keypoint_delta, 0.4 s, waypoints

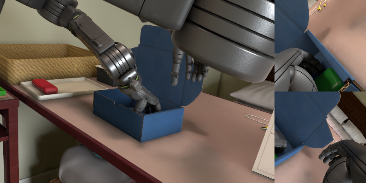R 117 139 642, 0 100 0, 57 0 82, 66, tips 13 0 104, 17 78 105, 3 79 105, -11 79 102, -23 80 90. L 53 301 744, 3 100 -4, -82 0 -57, 54, tips 13 -6 104, 18 -73 105, 3 -72 105, -10 -73 102, -22 -73 92. Base. Camera 1124, 3 27 96, 100 -10 0

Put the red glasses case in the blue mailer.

R500500500500500500500500500t500500500i500500500m500500500r500500500l500500500 L487423515503500504496500498t500500500i500500500m500500500r500500500l499498500 B500500500
